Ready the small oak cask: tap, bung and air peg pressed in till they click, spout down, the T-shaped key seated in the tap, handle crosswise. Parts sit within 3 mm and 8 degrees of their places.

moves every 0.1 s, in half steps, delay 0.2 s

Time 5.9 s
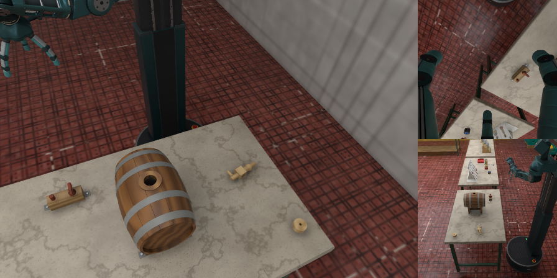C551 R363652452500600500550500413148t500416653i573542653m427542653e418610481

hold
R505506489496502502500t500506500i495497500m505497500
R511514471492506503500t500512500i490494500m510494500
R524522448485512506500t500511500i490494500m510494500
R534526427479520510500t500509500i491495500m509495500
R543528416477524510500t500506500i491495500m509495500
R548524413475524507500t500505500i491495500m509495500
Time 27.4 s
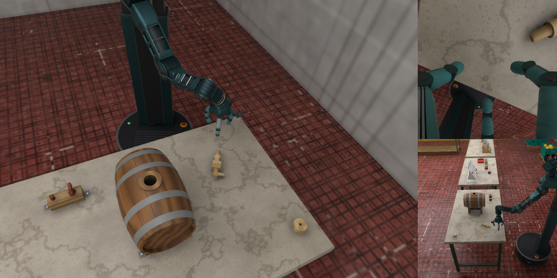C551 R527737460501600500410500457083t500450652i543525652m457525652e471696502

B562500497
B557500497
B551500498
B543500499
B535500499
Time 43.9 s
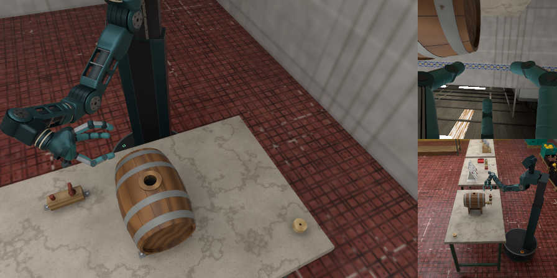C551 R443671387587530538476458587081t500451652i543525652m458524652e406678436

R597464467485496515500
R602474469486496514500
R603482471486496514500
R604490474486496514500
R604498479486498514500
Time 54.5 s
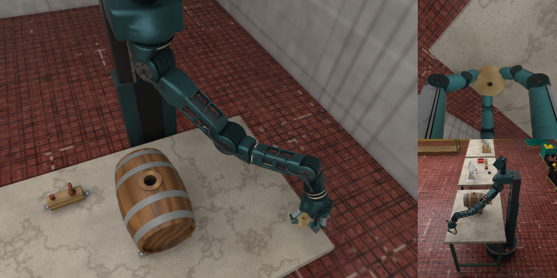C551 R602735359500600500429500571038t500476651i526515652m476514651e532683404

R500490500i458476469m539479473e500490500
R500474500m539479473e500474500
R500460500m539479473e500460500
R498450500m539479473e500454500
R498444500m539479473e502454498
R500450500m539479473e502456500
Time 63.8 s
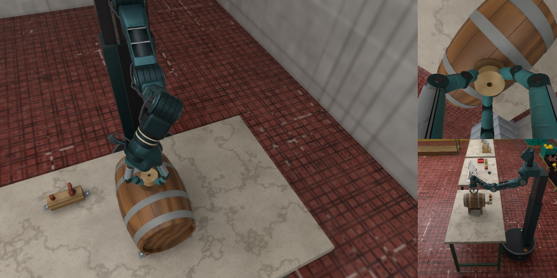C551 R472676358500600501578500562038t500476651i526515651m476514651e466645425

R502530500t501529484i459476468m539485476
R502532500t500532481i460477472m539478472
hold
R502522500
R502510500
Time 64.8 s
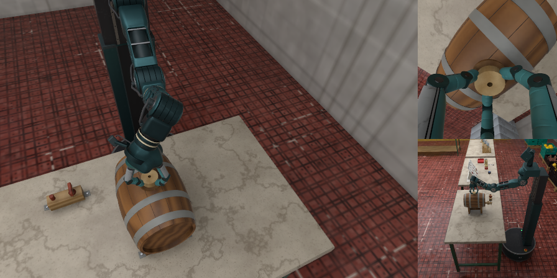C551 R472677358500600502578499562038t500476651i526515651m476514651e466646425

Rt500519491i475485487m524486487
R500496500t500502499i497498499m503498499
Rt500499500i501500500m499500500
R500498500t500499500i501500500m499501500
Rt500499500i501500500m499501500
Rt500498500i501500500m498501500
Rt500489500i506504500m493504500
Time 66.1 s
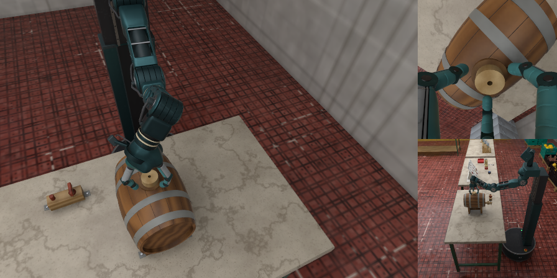C551 R472676358500600502578499562063t500462652i536521652m466519652e466644425

R450458483496502500500i497498499m504498499
R424478477496504502500t500511497i488493496m514492496
R404502475496506502500t500501500i499500500m501500500
R398518478496506502500
R400530484498506504500
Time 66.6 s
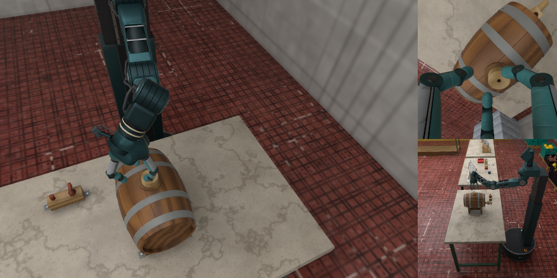C551 R460666354499600499580502560040t500471651i524514650m476514650e458641421

R404538491498508504500
R408544497500508502500
R410550501500508502500
R412556507500508502500
R414558513502508502500
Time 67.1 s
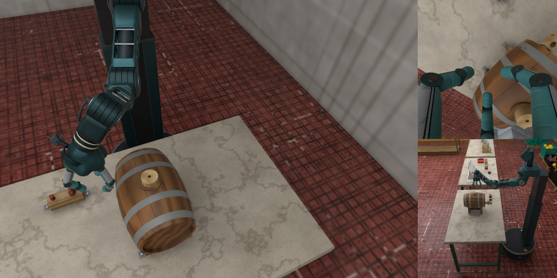C551 R430677351497600498584504554049t500467652i529517652m471517652e444648421

R418560517502506500500
R422564521502506500500
R424568525502508500500
R428568527504508500500
R430570531502506498500
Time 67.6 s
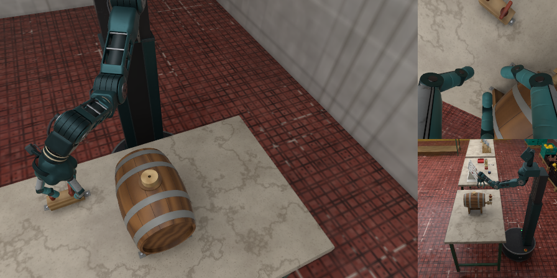C551 R410693355496600500587503549050t500467652i529517652m471517652e432658426

R431570535502504498500
R435572539502504498500
R437572541500504498500
R439572545498504498500
R443566543498502498500
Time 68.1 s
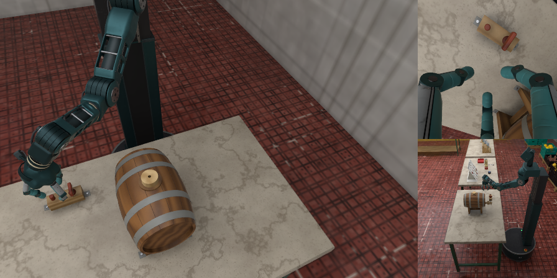C551 R391713364499600503590500544050t500467652i529517652m471517652e422668435

R451556537498500498500
R464542523496498500500
R478528512
R490512506
hold
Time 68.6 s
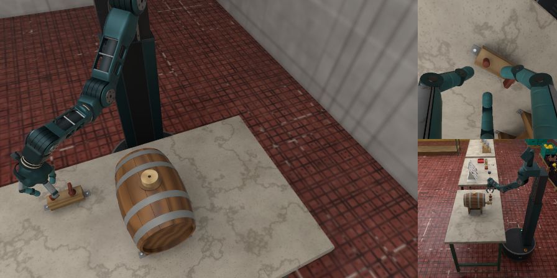C551 R378728373500600501590500544050t500467652i529517652m471517652e417675443

hold
R502514500498500500500t500501500i499500500m501500500
R502528500t500505500i496498500m504498500
R500540500
R500542500t500505500i496498500
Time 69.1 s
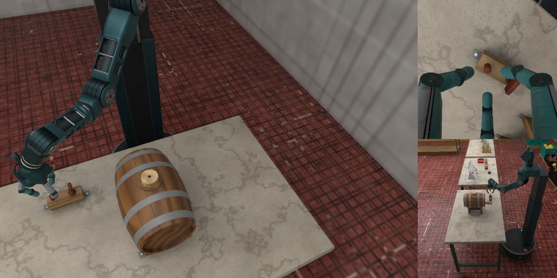C551 R377731374500600500590500544049t500467652i528516652m472516652e417676443

R500536500t500505500i496498500m504498500
R500526500t500505500
R500512500t500505500i496498500m504498500
Rt500505500i496498500m504498500
Rt500504500i496498500
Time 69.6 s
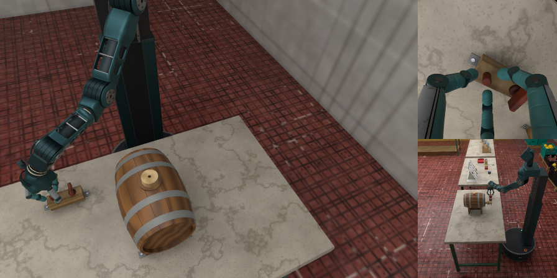C551 R377740374500600500590500544033t500477652i522513652m477513652e417676443

Rt500504500i496498500m504498500
Rt500504500i496498500m504498500
Rt500504500i496498500m504498500
Rt500505500i496498500m504498500
Rt500504500i496498500m504498500
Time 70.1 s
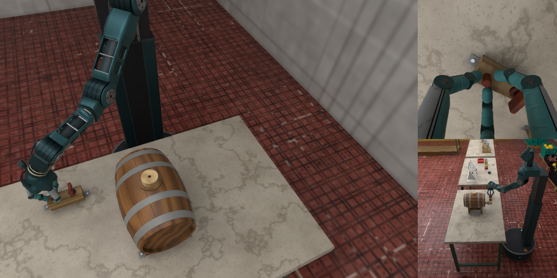C551 R377740374500600500590500544022t500483652i517510652m482510652e417676443

Rt500505500i496498500m504498500
Rt500505500i496498500m504498500
Rt500501499i499499499m501499499
Rt500513492i483490489m517490489
Rt500525483i469482475m531482475
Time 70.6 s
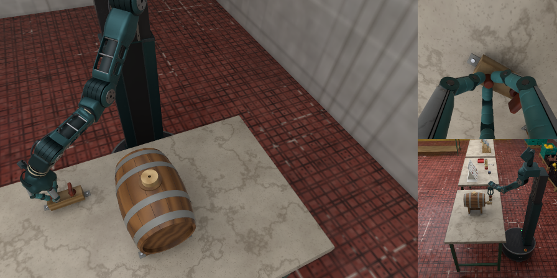C551 R377740374500600499590500544013t500487653i513508653m486508653e417676443

Rt500532476i462478464m538478464
R500496500
R502480500
R502458500t500530478
R502444498i464479466
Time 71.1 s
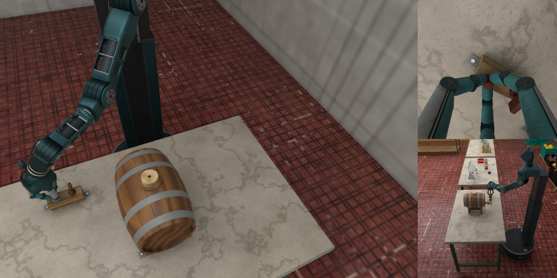C551 R377739374500600500590500544008t500490651i511506651m487507651e417676444

R508436496
R534434485504494496500
R560436475508488492500
R574438469510486492500
R579436467510484494500
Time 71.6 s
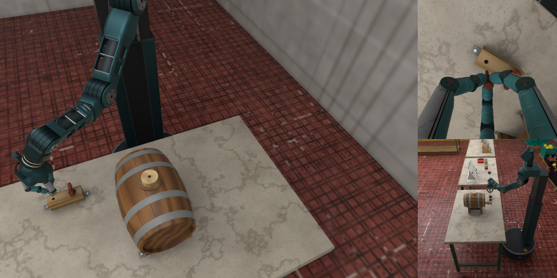C551 R385721371503600502588497548008t500490651i511506651m487507651e419674440

R578434469510484496500
R578434473508484496500
R578432475506484496500
R578430477506484498500
R578430479506486498500
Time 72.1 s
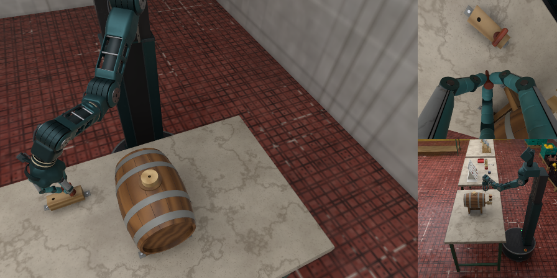C551 R404705364505599510580490559008t500490651i511506651m487507651e428664430

R578432481504486498500
R578430483502486498500
R578430487502488500500
R580432489500488500500
R584432491500488500500
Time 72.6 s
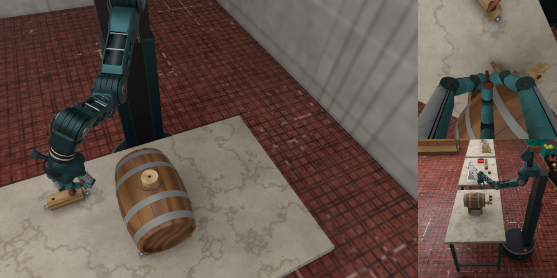C551 R426686359504599514571487569008t500490651i511506651m487507651e439652423

R586434493498488498500
R586438497496488498500
R590446499496488498500
R594452501496490496500
R594466505496490496500
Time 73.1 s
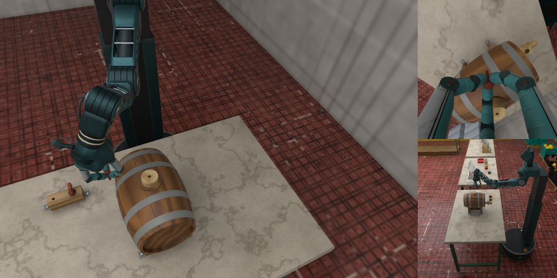C551 R452667357503599512562489578008t500490651i511506651m487507651e452641420

R588480505494490494500
R566498505496494494500t500529479i463480465
R540510505498496496500
R518510502i463480465
Ri463480466
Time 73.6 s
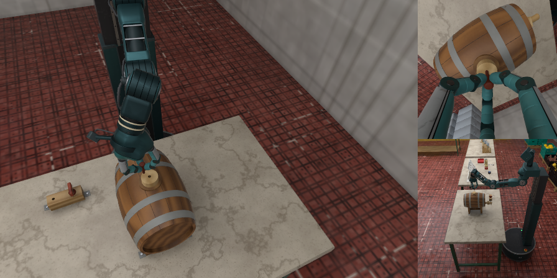C551 R471663358506599509556489582008t500490651i511506651m487507651e462639422

Ri463480466
Ri463480465
Ri463480465
R498504500498500500500i463480465
R498508500498500498500i463480466
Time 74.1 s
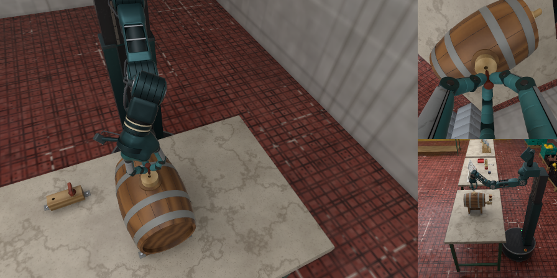C551 R472663358507599509556489582008t500490651i511506651m487507651e463639422

R498510500i463480466
R498510500i463480465m538478464
R500510500i463480465
R500508500i463480465
R500510500i463480465
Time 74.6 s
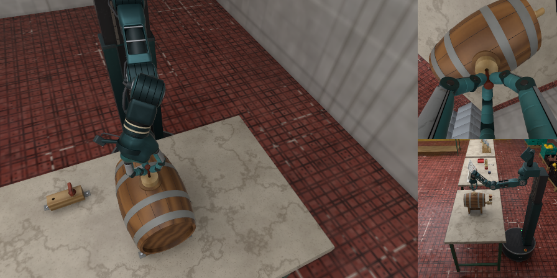C551 R472666358508599508555489582008t500490651i511506651m487507651e462642422

R500510500i463481465
R500512500i463481465
R500512500i463481466
R500508500i463481466
R500506500i463481466
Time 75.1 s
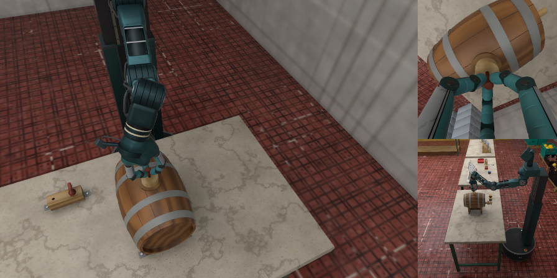C551 R472668358508599508555489583008t500490651i511506651m487507651e462643423

Ri463481466
Ri463481466
R500506500i463481466
R500510500i463481466
R500518500i463481466
R500522500i463481466
R500520500t499529480i463481466
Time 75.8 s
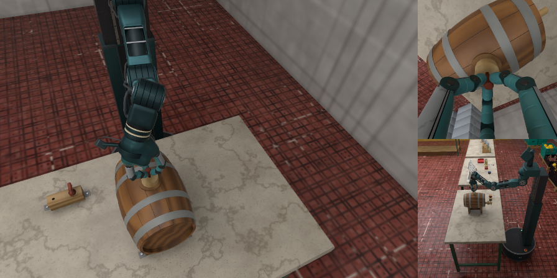C551 R472669358508599508555489583008t500490651i511506651m487507651e462644423

R500524500t499529480i463481466
R500526500t499529480i463481466
Ri463481466
Ri463481466
R500508500t499529480i463481466
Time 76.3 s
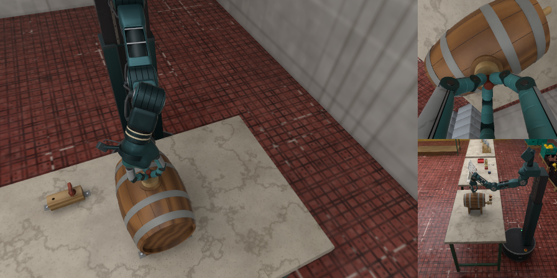C551 R472673358508599507555490583008t500490651i511506651m487507651e462646424

R500504500t499529480i463481466
R500500500t499529480i463481466
R500498500t499529480i463481466
R500496500t499529480i463481466
Rt499529480i463481466
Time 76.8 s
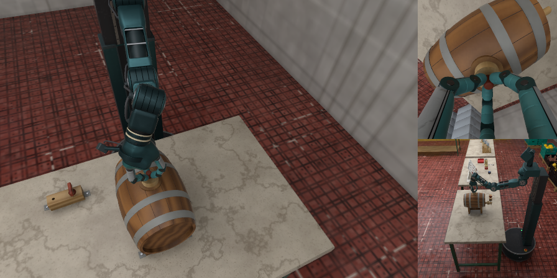C551 R472672358508599508555489582008t500490651i511506651m487507651e462646424

Rt499529480i463481466
Rt499529480i462481466
Rt499523486i470485477m531482475
R500498500t500508496i488494494m512493494
Rt500499500i501500500m500500501
Rm499500500
Rt500499499i501500499m499501499
Rt500499499i501501499m499501499
Rt500493500i504502500m496503500
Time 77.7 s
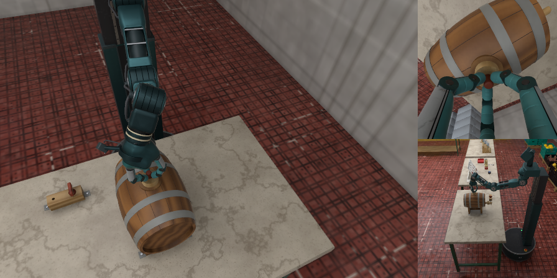C551 R472672358508599508555489582014t500487651i514508651m485509652e462646424

Rt500486501i511506500m489506500
Rt500485501i512507501m489506500
Ri509505501m493504501
R500496500t500497501i502501501m499501501
R498478498t500495501i504503501m496502501
R494460496500502500500t500491500i508504500m492504500
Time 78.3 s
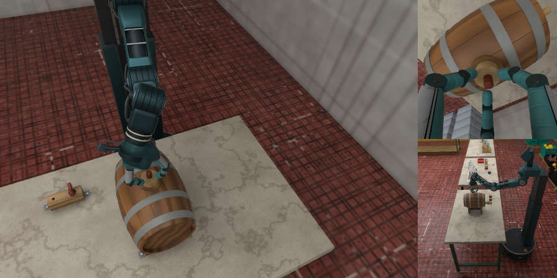C551 R472672358508599508555489582042t500471652i525515652m474515652e462645423

R484448492498506500500
R470448490496514500500
R454466487494524500500
R442492487494532502500
R436518489496536502500
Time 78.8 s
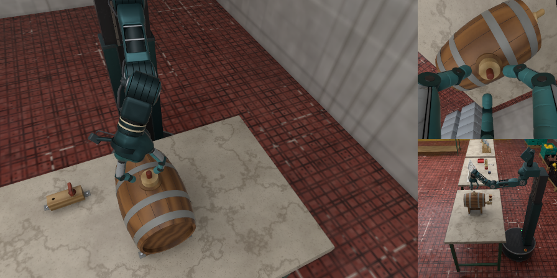C551 R467661356508600505562491578059t500462652i533519652m467519653e459638421

R436536491498536502500
R436548495500534502500
R436554499500534504500
R436562505502536504500
R434568509502536502500
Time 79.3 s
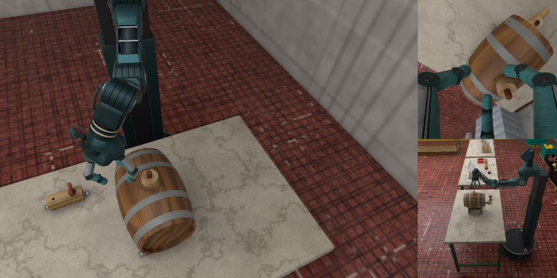C551 R450669354508600500584494554060t500462652i533519652m467519653e451643420

R434574513502536502500
R434576517504534504500
R434574521504534504500
R436574525502534504500
R436572529502536504500
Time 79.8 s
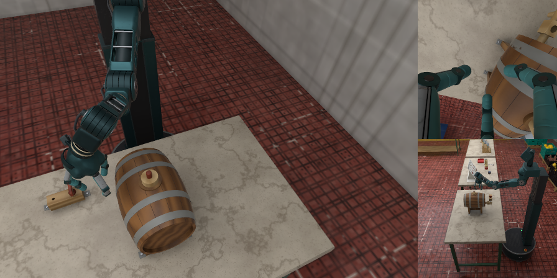C551 R430690358505600500598495519060t500462652i533519652m467519653e442653423

R436570531502536502500
R437566533502534502500
R439562537502534504500
R439558539500536504500
R439554539500536504500
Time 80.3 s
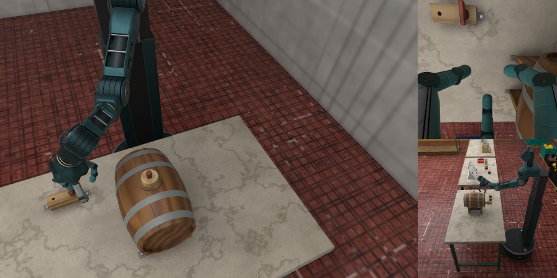C551 R414707365503600501599498489060t500462652i533519652m467519653e434662428

R441548539500534504500
R443542539498534506500
R447536535498534506500
R454528531498530504500
R466520521498522502500
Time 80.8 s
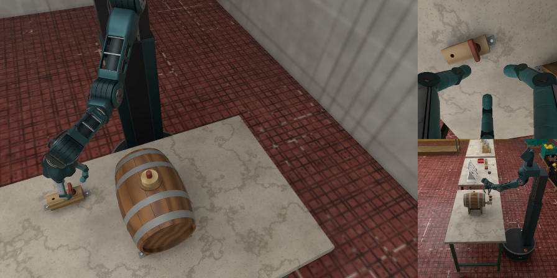C551 R397721376498600499590501457060t500462652i533519652m467519653e426668434

R478514514498512502500
R490508506500506502500
hold
R502500498500500500500
R502500500
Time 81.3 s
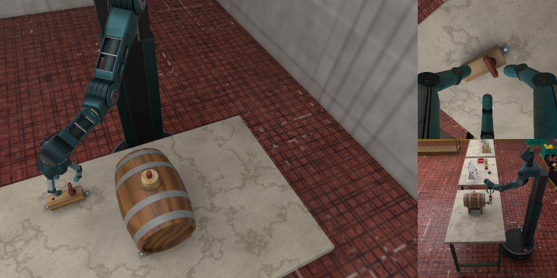C551 R390725380496600499583502444060t500462652i533519652m467519653e423669435

R500502500t500503500i497498500m503498500
R500516502t500504500i496498500m504497500
R500530500t500504500i496498500
R502540502t500504500i496498500m504497500
R502542500t500504500i496498500m504497500
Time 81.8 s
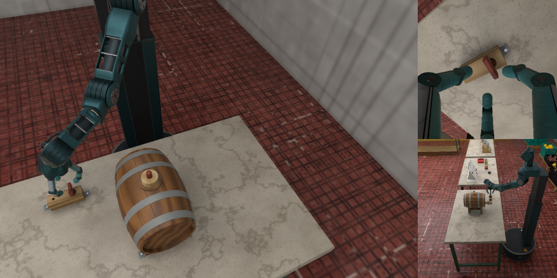C551 R391729380497600499583502444052t500466652i530517652m470517652e423669435

R500538500t500504500i496498500m504497500
R500526500t500504500i496498500m504497500
R500512500t500504500i496498500m504497500
Rt500504500i496498500m504497500
Rt500504500i496498500m504497500
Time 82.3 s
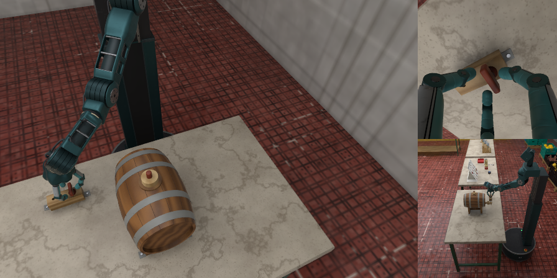C551 R391737381497600499583502444039t500472652i524514652m476514653e423668434

R500500500t500504500i496498500m504497500
Rt500504500i496498500m504497500
Rt500504500i496498500m505497500
Rt500504500i496498500m505497500
Rt500504500i496498500m505497500
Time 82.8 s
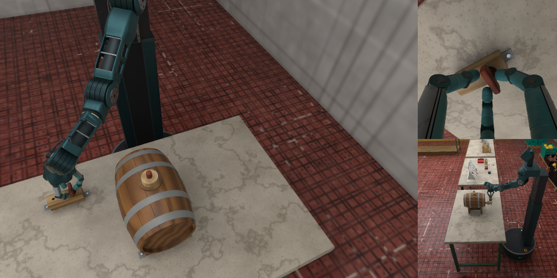C551 R391737380497600499583502444024t500479652i518511652m483510653e423668434

Rt500504500i496498500m505497500
Rt500504500i496498500m505497500
Rt500504501i500500499m501500500
Rt500505500i500500499m500500499
Rt500505500
